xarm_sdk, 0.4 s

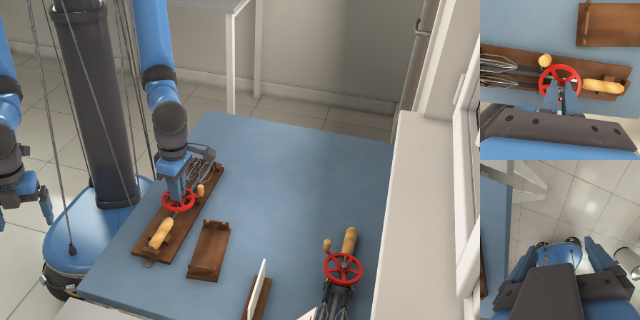R 588 -113 859, 0 0 -100, 0 -100 0, 94. L 528 232 830, 0 0 -100, 85 -52 0, 14. Camera 1436 212 1631, -77 15 -61, 19 98 0
right.set_servo_cartesian([588.3, -112.5, 859.0, 180.0, 0.0, 0.0])
right.set_gripper_position(850)
left.set_servo_cartesian([527.7, 232.1, 829.8, -179.9, -0.2, 58.4])
left.set_gripper_position(124)

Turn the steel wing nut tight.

right.set_servo_cartesian([588.2, -112.4, 859.0, 180.0, 0.0, -0.1])
left.set_servo_cartesian([527.9, 232.2, 830.5, -179.9, 0.3, 14.7])
left.set_gripper_position(350)
